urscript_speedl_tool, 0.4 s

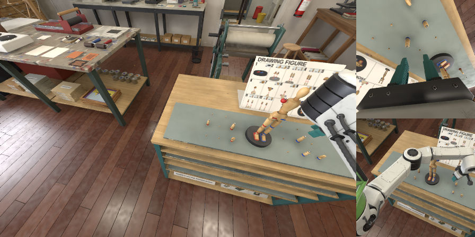R 590 446 283, -18 97 18, -73 -1 -69, 37. Base. Camera 1419, 0 79 62, 100 0 0

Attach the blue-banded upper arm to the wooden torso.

speedl(in_tool([0.033, -0.041, 0.087, -0.03, -0.01, -0.11]), a=5)
rq_move(155)
set_base([0.000, 0.000, 0.000])
